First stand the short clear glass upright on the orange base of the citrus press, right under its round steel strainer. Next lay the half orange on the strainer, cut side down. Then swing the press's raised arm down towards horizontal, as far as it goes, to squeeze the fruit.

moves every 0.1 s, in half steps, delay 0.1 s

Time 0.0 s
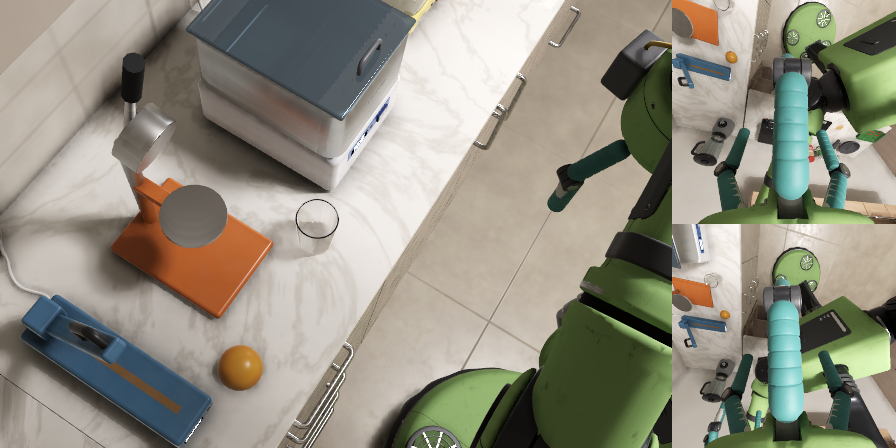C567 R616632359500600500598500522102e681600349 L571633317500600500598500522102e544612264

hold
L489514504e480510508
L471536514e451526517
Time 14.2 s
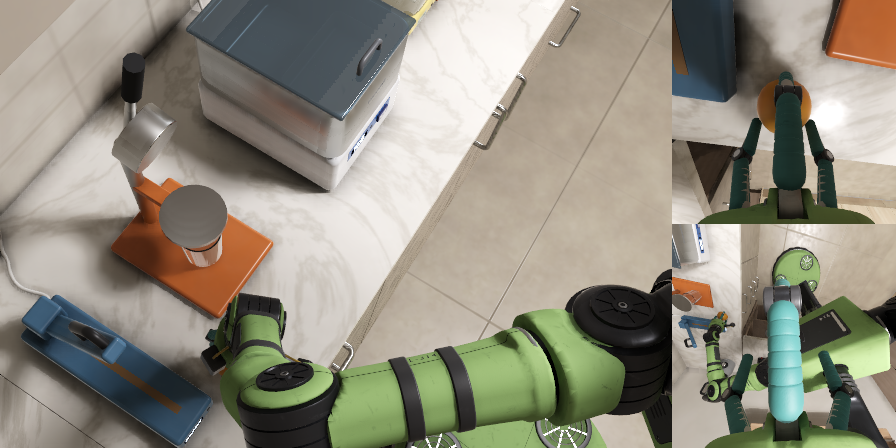C567 R616632359500600500598500522102e681600349 L486781323485599505491494599067e508671277

L482392578500484500500
L479394583500482500500
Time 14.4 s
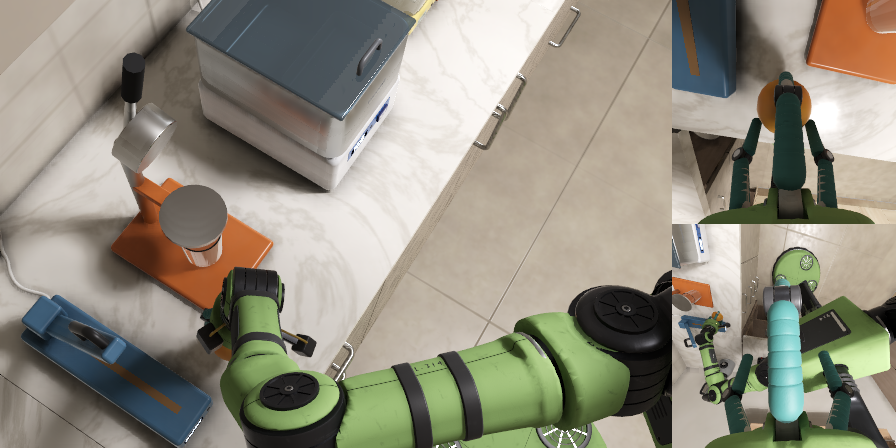C567 R616632359500600500598500522102e681600349 L485772329484599504486494599067e508670276

L480396585500482500500
L480398590500480500500
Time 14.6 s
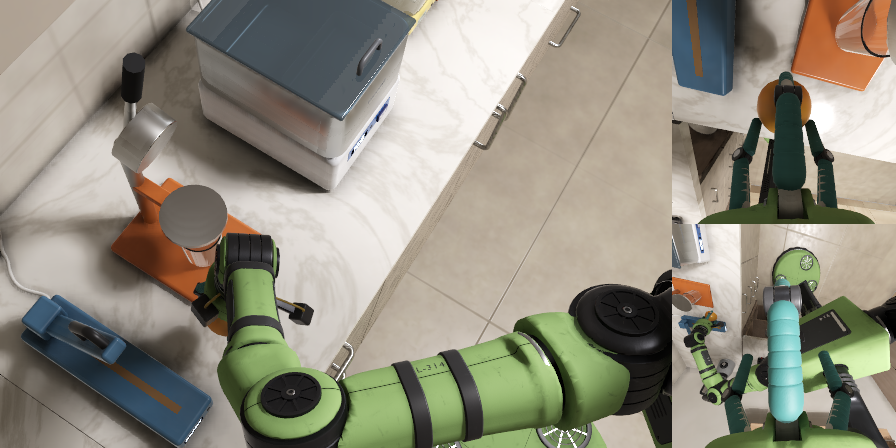C567 R616633359500600500598500522102e681600349 L483763336484599503481494598067e508670277

L478404592501478502500
L470426598501480502500
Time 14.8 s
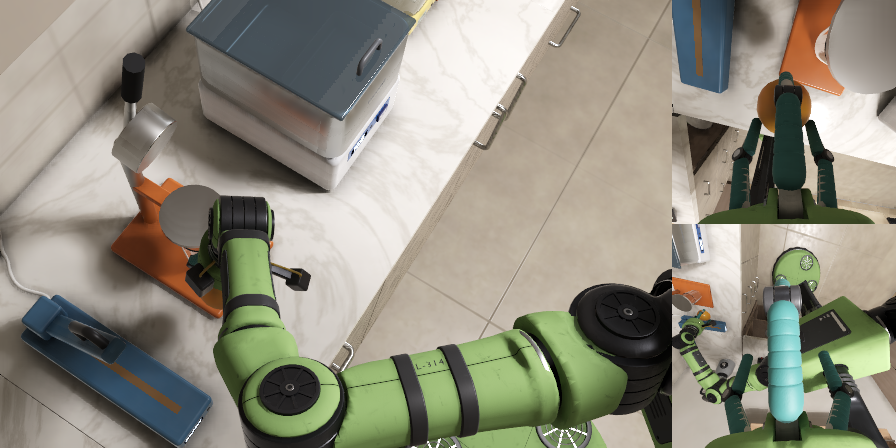C567 R616632359500600500598500522102e681600349 L481754344484599502475494597067e507670280

L461454597501484502500
L458482585e491516585
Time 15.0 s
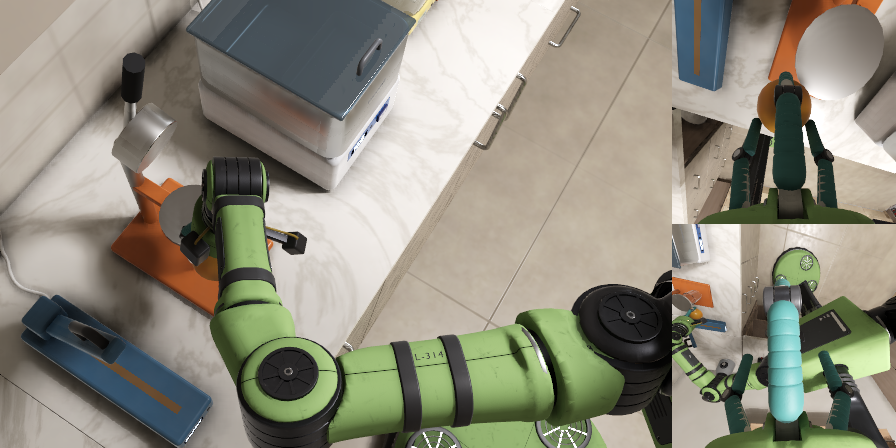C567 R616632359500600500598500522102e681600349 L478749352484599502469493595067e506672287

L464500566e496510571
L476504537e498502544
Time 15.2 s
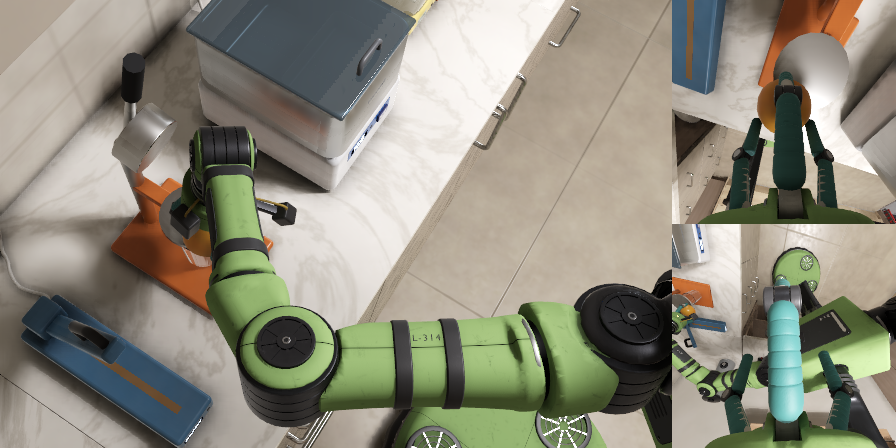C567 R616632359500600500598500522102e681600349 L475749359484599501468494594067e505673294

L489502515501500502500
hold
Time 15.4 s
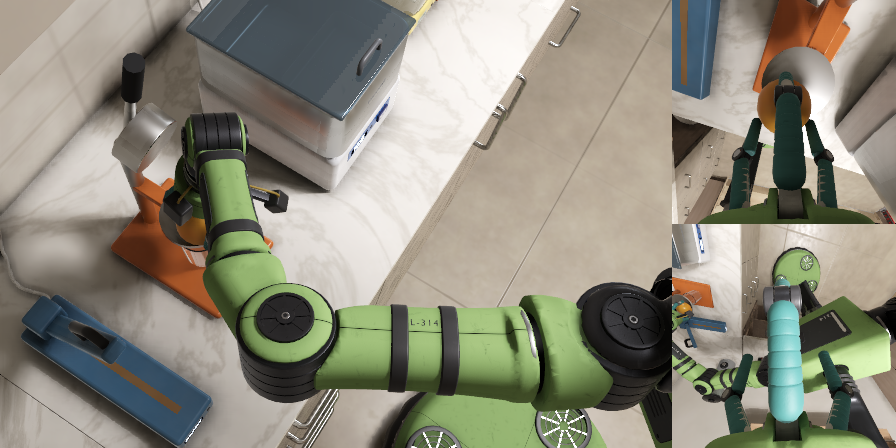C567 R616633359500600500598500522102e681600349 L473749361484599501468493595067e505674297

hold
hold
